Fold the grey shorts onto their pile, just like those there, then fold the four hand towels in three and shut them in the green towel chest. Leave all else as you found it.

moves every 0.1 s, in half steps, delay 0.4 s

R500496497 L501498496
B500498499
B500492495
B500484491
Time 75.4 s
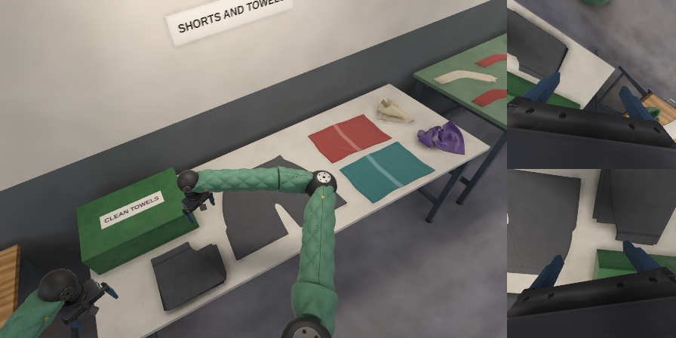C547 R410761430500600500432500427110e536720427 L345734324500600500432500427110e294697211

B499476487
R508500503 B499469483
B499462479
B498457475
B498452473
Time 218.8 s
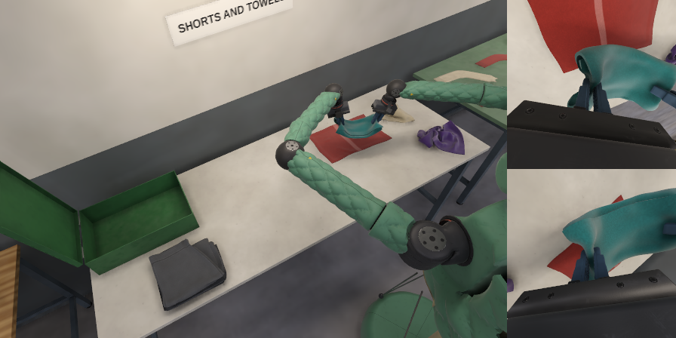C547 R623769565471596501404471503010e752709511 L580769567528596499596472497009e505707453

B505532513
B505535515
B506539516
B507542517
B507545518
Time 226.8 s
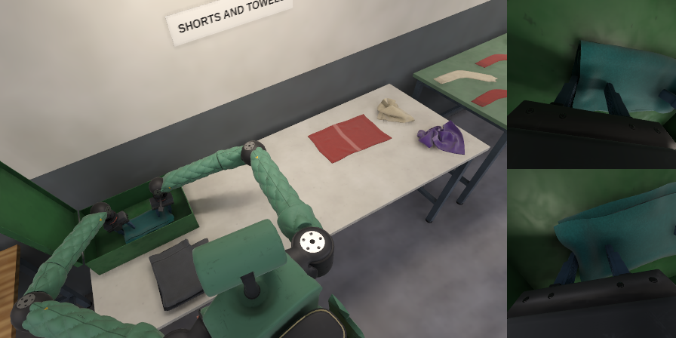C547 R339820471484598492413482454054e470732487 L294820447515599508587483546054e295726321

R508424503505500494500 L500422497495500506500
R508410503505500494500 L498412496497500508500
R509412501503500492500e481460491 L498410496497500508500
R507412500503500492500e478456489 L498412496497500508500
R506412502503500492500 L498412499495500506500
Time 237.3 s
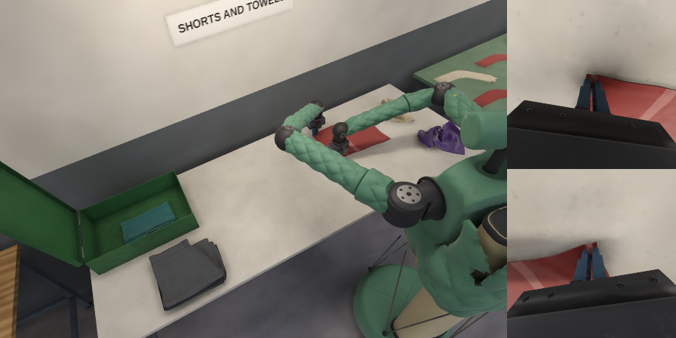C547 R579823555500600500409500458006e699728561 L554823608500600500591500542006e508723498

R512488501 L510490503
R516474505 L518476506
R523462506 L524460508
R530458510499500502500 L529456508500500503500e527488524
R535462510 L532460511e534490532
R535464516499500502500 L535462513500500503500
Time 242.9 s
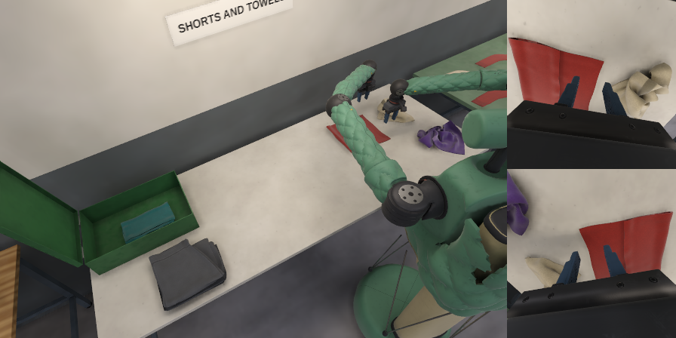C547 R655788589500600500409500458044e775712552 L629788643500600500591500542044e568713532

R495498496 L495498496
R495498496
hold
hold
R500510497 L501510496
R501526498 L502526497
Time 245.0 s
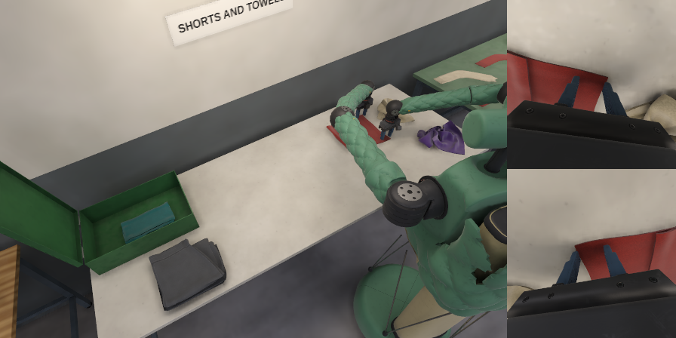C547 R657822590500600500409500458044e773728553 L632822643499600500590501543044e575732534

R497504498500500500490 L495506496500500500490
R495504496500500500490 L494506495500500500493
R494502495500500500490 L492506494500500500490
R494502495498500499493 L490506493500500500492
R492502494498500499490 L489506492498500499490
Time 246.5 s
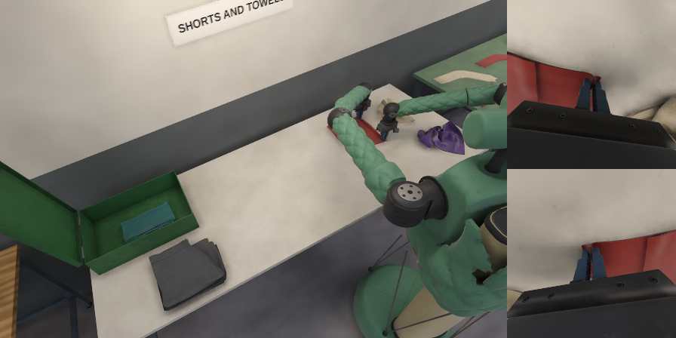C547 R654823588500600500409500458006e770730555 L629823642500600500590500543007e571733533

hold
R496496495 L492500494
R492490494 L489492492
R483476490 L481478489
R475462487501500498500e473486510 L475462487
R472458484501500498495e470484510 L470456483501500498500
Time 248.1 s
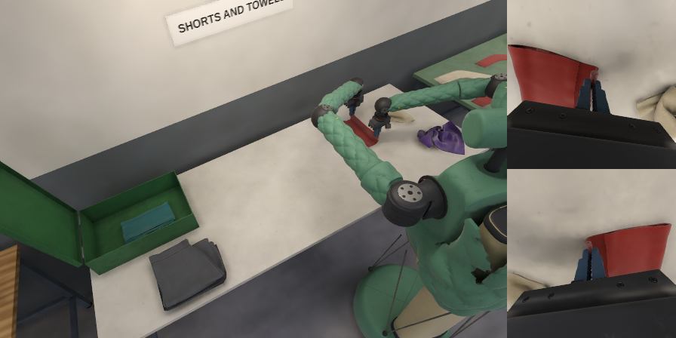C547 R639807582504600502409504458004e758721558 L613808635503600502590496543006e551722527

R471516486514500468500 L472514484514500468500
R472522487515498466500 L473522486515500466500
R475526487515498466500 L475524487515500466500
R477524488515500466500 L475526487514500468500
R478524486515500466500 L476524485514500468500
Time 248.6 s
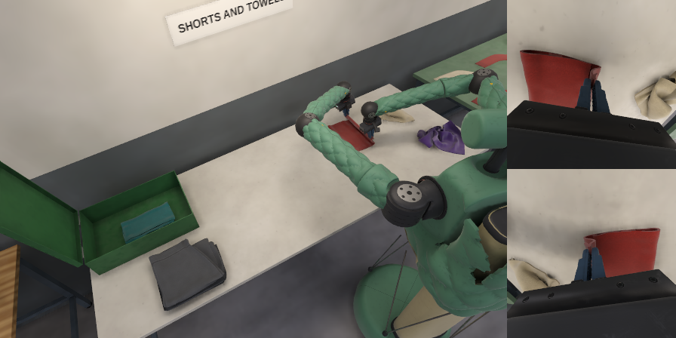C547 R629807577528595511414530460004e733715562 L604807631528595512586470541006e528726515

R476522485515500469500 L476524485514500468500
R473522486513500472500 L475522487514500471500
R469520485509500477500 L471520486510500475500
R469516485507500483500e417522484 L470516483507500483500
R478510486504500491500e436506486 L476510485504500491500
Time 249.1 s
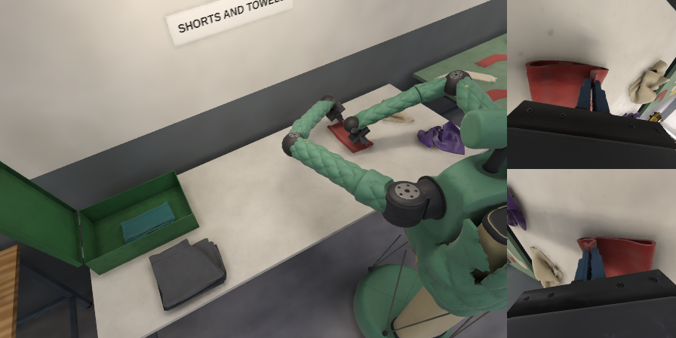C547 R621814574555580523428560465004e706715562 L596814627554580524573441535006e514744501

R485502489502500497510e458500489 L487500491502500497503
R496498495500500500505e477500494
R503494500500500500512e490508497 L504494498500500500509
R506494502e496512499 L507494500
R504494501500500500512e496510499 L506492502499500502508
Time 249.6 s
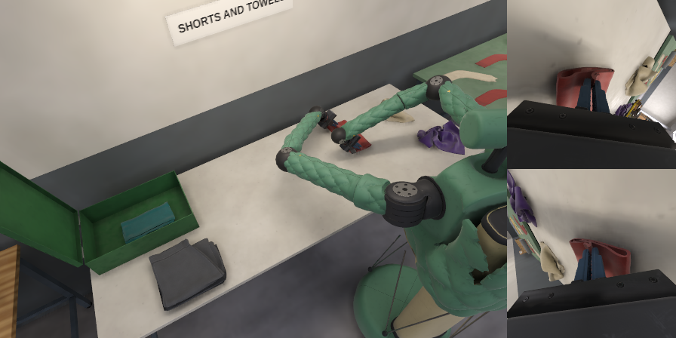C547 R614819571566570527437571469004e689716559 L589819624565571529564429531007e508753493

R506494499 L506494499
R504492498 L502492497
R495490496499500504500 L495490494500500503500
R483484490498500506505 L483484490498500506505
R461474479496500512500 L461472482495500511500
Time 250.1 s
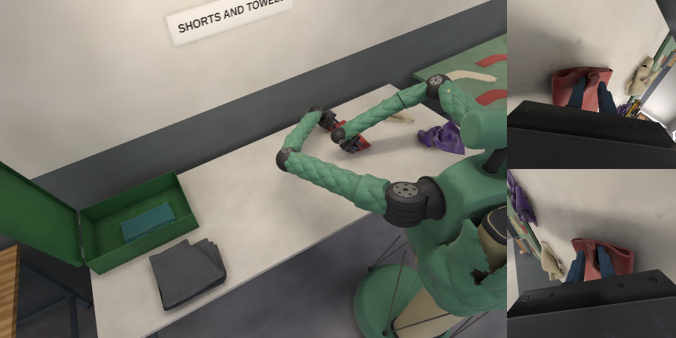C547 R614818571565570527437571469024e688715559 L589818625564571528564430531024e508753493

R446464473493500517506 L446462476494500515506
R455458477492504521500 L452456478495504521500
R473456483494508525509 L472454484496510526508
R493456493494510528500 L492454494495516531500
R502454494495512531508 L501452498494518532508
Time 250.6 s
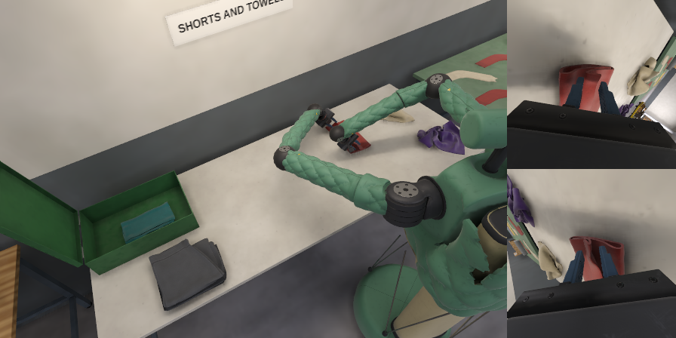C547 R607813568559576525431564467035e688713558 L581813621559576526569435533035e504746490

R506454495495514531500 L503452500494518532500
R504454495495512531508 L498454499496520532509
R501454496495512531500e532508506 L497452500496520532500e541450542
R502454494493514530500 L500452500495518531500
R512456497494518528500 L506456502496522526500
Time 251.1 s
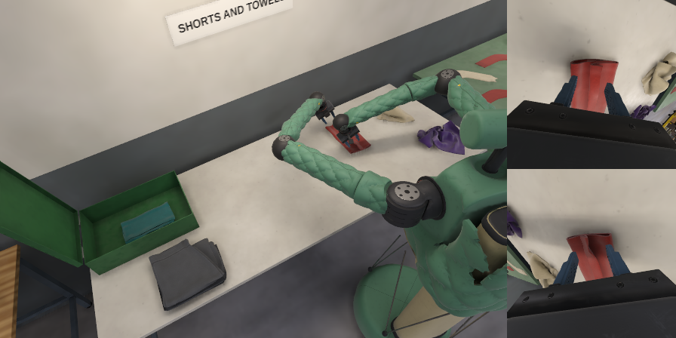C547 R603801565539591516414542471052e702710561 L578801619539591516587458525051e506731495

R523462502496522522500 L516466505496528522500
R526468504497526518500 L523472506499532519500
R528470506497528515503 L527476507498534516503
R528470506495528514500 L525478506497534515500
R528468506496528512500 L525478506498534513500
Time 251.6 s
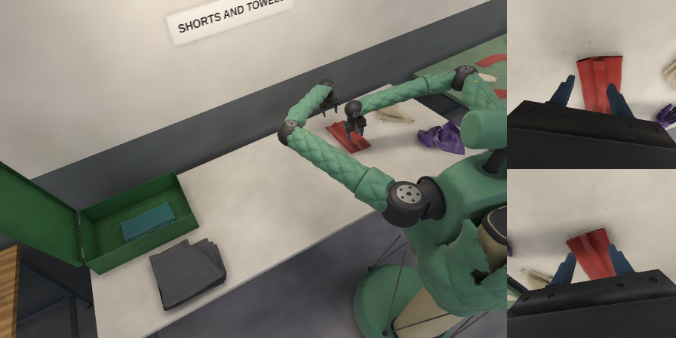C547 R605790565517598508403518484060e719709562 L578791620517598507598482506060e514718503

R530468507498530513500 L527476507498534513500
R528470506498528513500 L525476506498532513503
R524478505497520510500 L521480505497524510503
R515484503498512506500 L510488503500514507500
R506492499 L506494499500508503500
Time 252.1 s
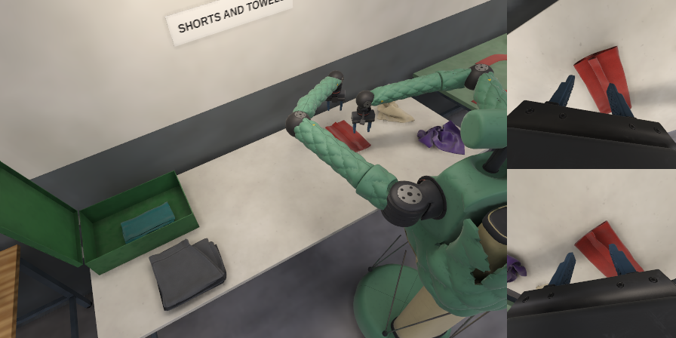C547 R612783567507600502400506508063e732709562 L584786623506600502597494478060e521714509

hold
hold
L501496498
hold
hold
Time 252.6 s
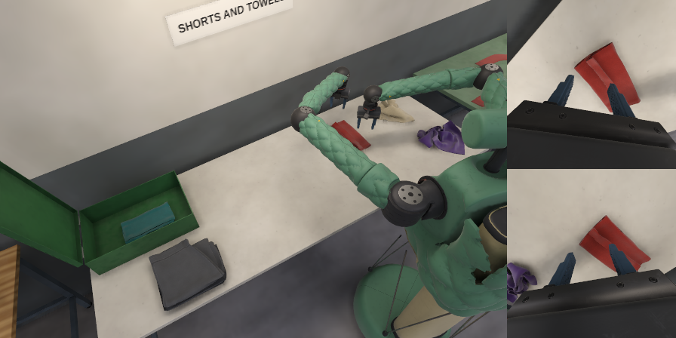C547 R616779568500600500402500521063e741709561 L588783624500600500592500462063e527711513

hold
hold
R501496498
hold
R506496499 L504496498
R506496499 L506496499
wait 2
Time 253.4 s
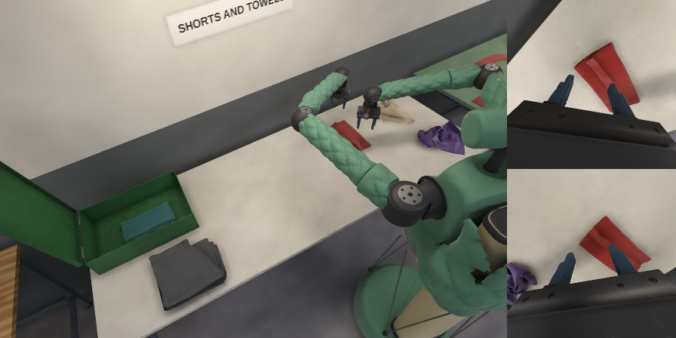C547 R616779568500600500402500521063e741709561 L587783624500600500593500462063e527711513

hold
R502504501500506500500 L504502498500504500500
R504510505500512500500 L507508497500510500500
R507522510500522500500 L511520498500518500500
R511532515500532500500 L516530499500524500500
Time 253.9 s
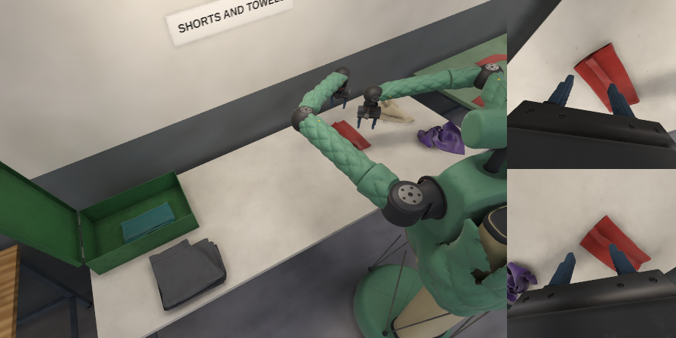C547 R616779568500600500402500521063e741709561 L588783624500600500593500462063e527711513

R511538518500536500500 L520534500500528500500
R511540518502536501500e496522502 L520532500500530500500
R511540518502538501500e496524502 L518532499502530501500
R511538518500538500500 L518532499502530501500
R511538518500536500500 L518532499500530500500
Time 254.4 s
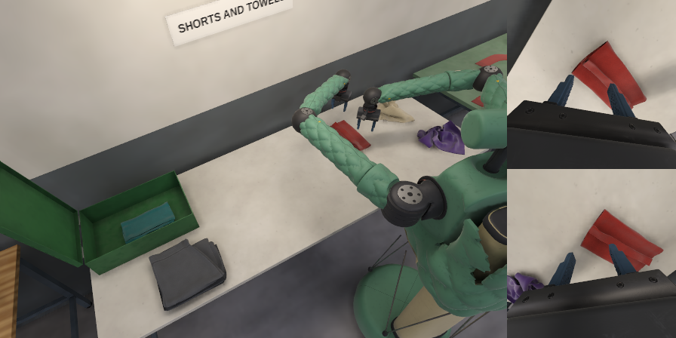C547 R617785571500600500408501539063e742711561 L590789624500600500586500449063e528714514

R509538519500536500500 L518534499500530500500
R509538519500536500500 L517532500500530500500e532528521
R510538517502536501500 L518534499500530500500
R511536518502536501500 L518532499500528500500
R510536517500536500500 L517532497500528500500
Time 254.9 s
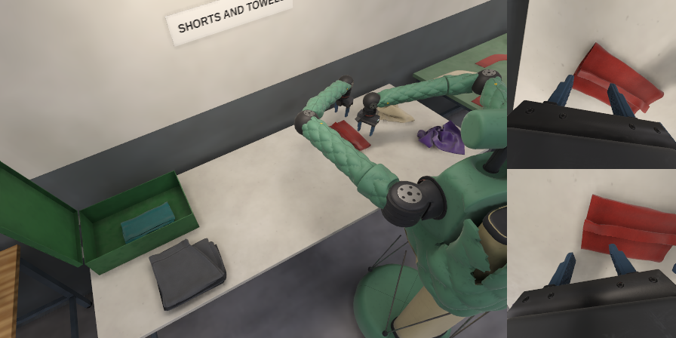C547 R620797577500600500427500568063e743716561 L595799625500600500568500427063e531719516

R506528512500526500500 L513520499500522500500
R504516505500516500500 L507514497500514500500
R502510501 L502508497
R500510497 L501510496
R498518496 L500518497
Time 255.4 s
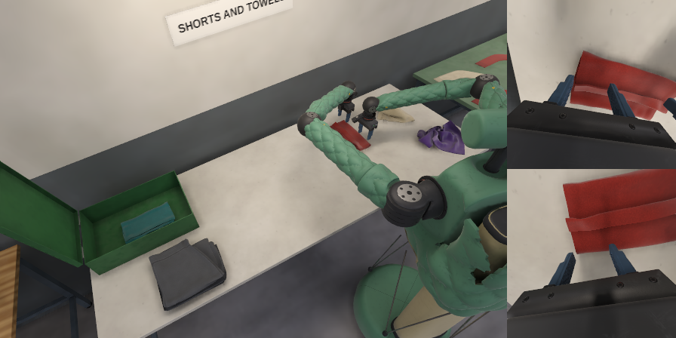C547 R622808583500600499455501589063e744723562 L600809625500600500544500410063e535725519

R497528498 L498528496
R497534498 L497532498
R498532496 L497532498
R498522496 L498524496
R498512496 L499512494
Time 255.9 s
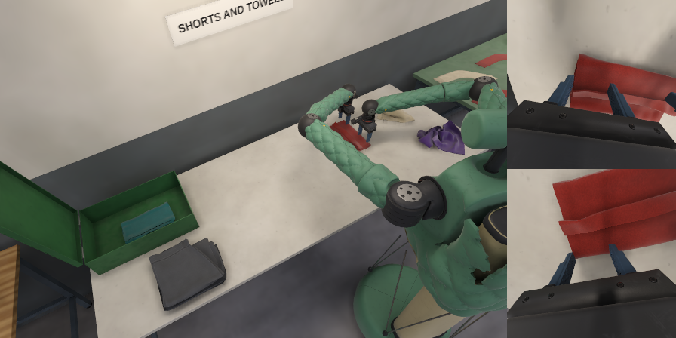C547 R622813583500600499458501591063e743727562 L600814625500600500542500409063e536728519

R496504495 L496502495
R493500493 L491498491500500500497
R483496490502500501497 L484496488500500500496
R473496486e465506504 L475496487500500500508
R470496483 L469496485500500500510
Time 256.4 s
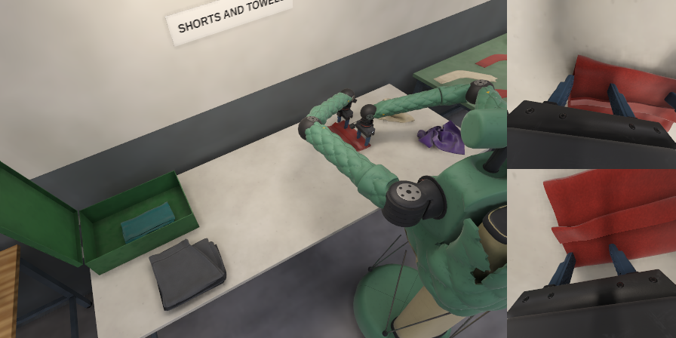C547 R621819583500600499458501591063e742730562 L599820624500600500542500409063e536731519

R470496483 L470496483
R472498484 L472496484500500500490
R473496486 L472494484
R473494486 L473494486
R475492484500500500503 L473492486
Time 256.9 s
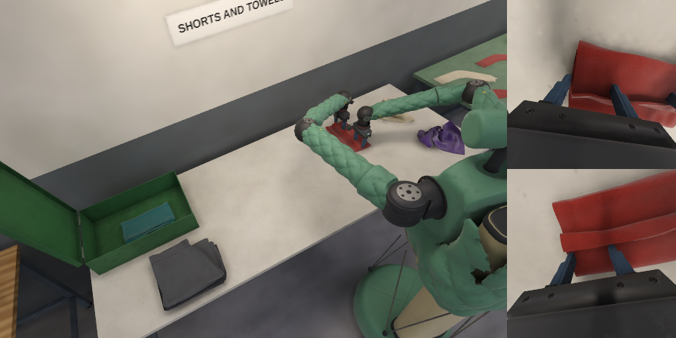C547 R615819580500600500458500591060e737729562 L593820621500600500542500409072e531730516

R475488484 L475488484
R476484485 L476482485
R483484490 L483484490
R490488493 L492488494
R499486494 L498486496
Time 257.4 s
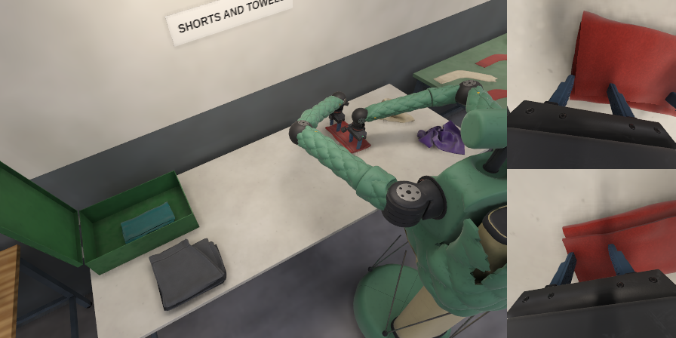C547 R608819576500600500458500591063e730730563 L585819618500600500542500409062e525730512

R505480494 L504478498e515494511
R510466493 L510464503498500499500e519492514
R516456492504500501500 L519452509496500499500
R533462499511500505500 L532464521489500495500
R545478506517500507500 L546480529483500493500
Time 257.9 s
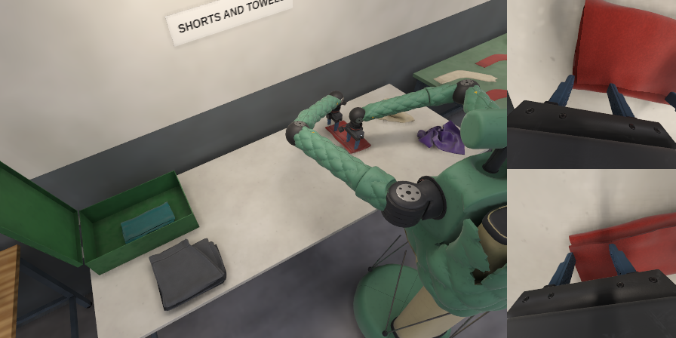C547 R604815574500600500458500591063e727728563 L582815616500600500542500409062e521726509

R543490509514502508500e540494497 L541492525485500494500
R526494504509500504500 L525494516492500497500
R510494500506500502500 L508494506497500498500
hold
hold
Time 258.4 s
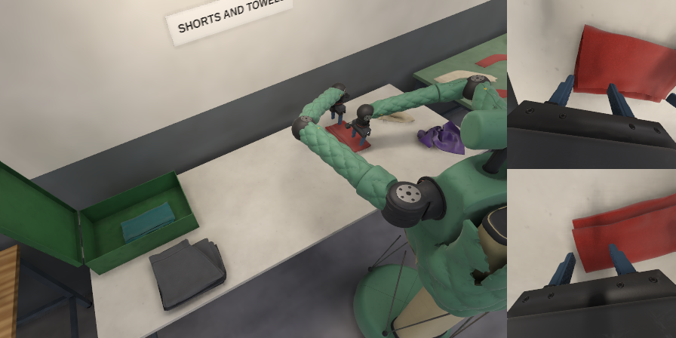C547 R612808574495599509458490590063e737723562 L590808622504599489542489410062e531726516

hold
hold
hold
R504498498
R504498498 L501498498
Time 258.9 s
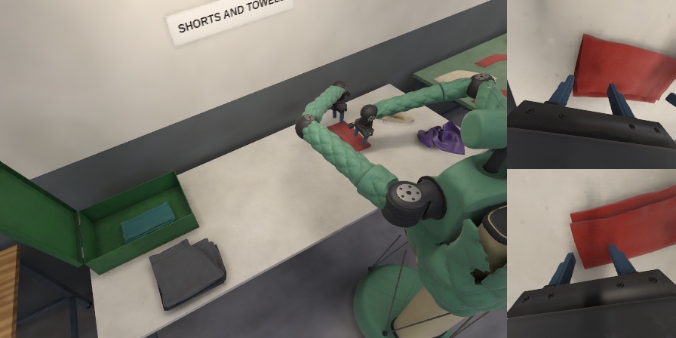C547 R613807574495599512458487590063e739722562 L591808623506599488542487410062e532726517

hold
R501498498
hold
hold
R501502498 L501502498
R501510498 L501510498
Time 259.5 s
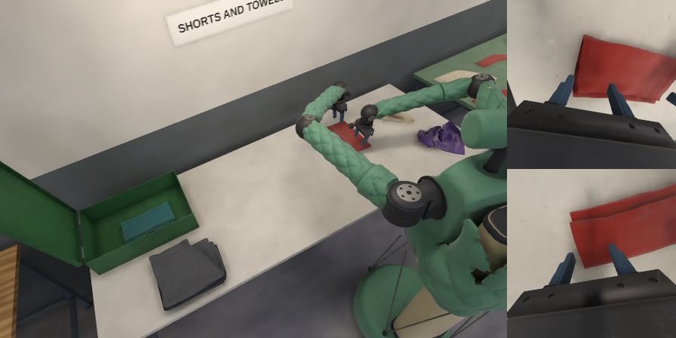C547 R614808575495599512458487590063e739722562 L591808623505599488542487410062e533726517

R501524498 L501522498
R501534498 L503532500
R502538497 L501538498
R502536497 L501538498
R502528497 L500526497
R502516497 L501516498
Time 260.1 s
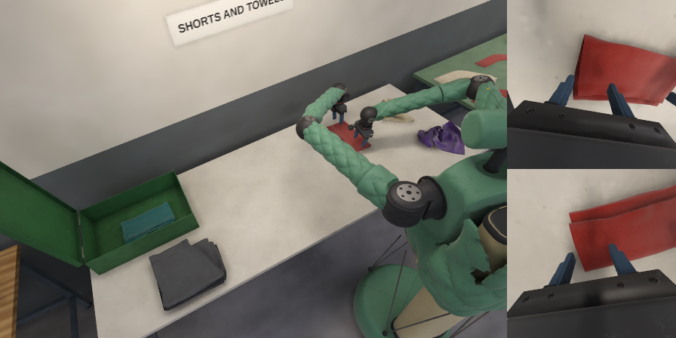C547 R614813575495599512458487590063e738725562 L591813623505599488542487410062e533729518

R502510497 L500510497
R501510498 L502510497
R501512498 L501510498
R501512498500500500492 L501512498500500500490
R500508500 L502506497500500500490
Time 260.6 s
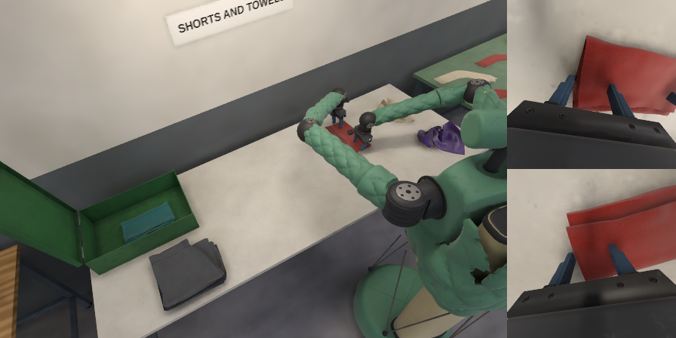C547 R614820574495599512458487590063e738729562 L591820623505599488542487410062e534733518

R499502502502500501490 L502502494498500499490
R499500502503500502490 L502502494496500499495
R499500502505500504490 L503504492494500498490
R500500503506500502493 L504502491494500498500
R499500504504500501490 L504502491494500498490
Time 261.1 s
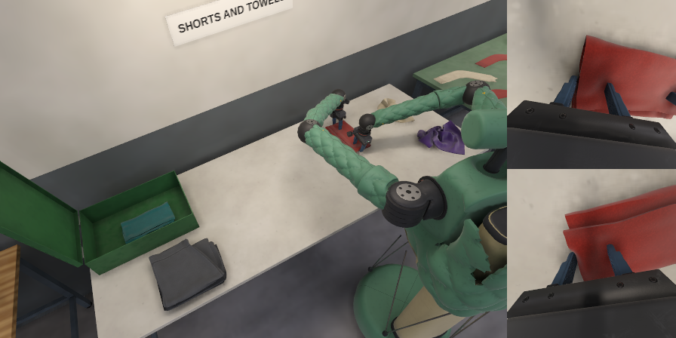C547 R614823575494599512458487590053e737731562 L591822623506599488542487410052e535734518

R499500504503500502500 L504502491495500496490
R498502503505500504490 L503502492495500496493
R499500504506500502490 L504502491494500498500
R499500502504500501495 L505502489494500498492
R499500504505500504500 L507502490494500498500
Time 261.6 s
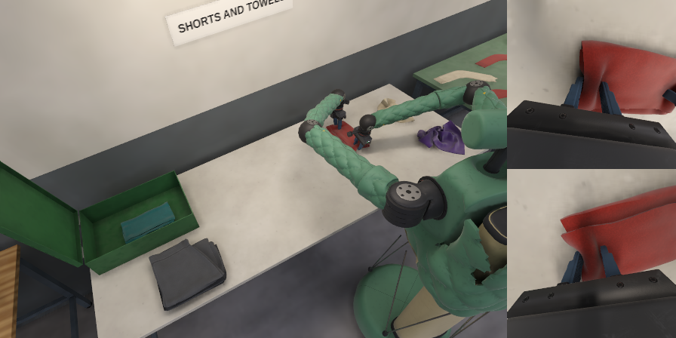C547 R613823576492598517459481589034e738731562 L591822621508598482541481411032e536736519

R498502503505500504490 L504502491494500498492
R499500504506500502490e494504501 L505502489
R499500504504500501493e492500501 L504502491497500498494
R499500504504500501493 L504500491495500496494
R499500502503500502494 L503502492496500499495
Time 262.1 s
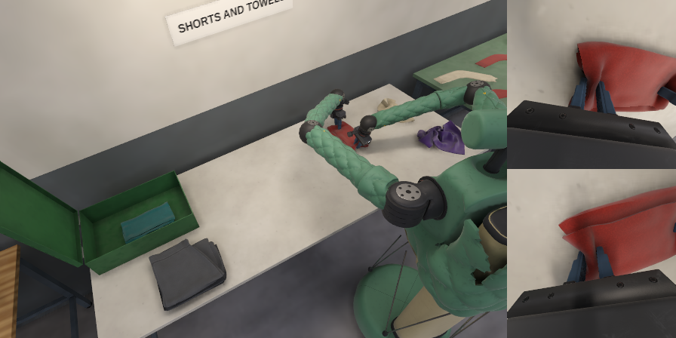C547 R612822578489597522459475588014e738731562 L592822620510597477541475412013e537737519

R500500500502500501494 L504502495497500500495
R503500500500500500494 L504500495498500499495
R501496498 L504496495
R500488500 L502490494500500500500
R500476500 L502476494
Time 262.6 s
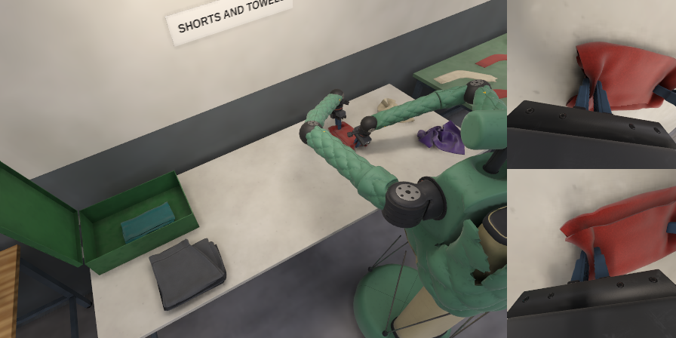C547 R612822579488596526459472587011e738729562 L593822619512596474540472413009e537737519

R500464500 L504464495
R501458498 L504458495
R501458498 L504458495e517488510
R501460498 L502456497
R500462500 L501460498
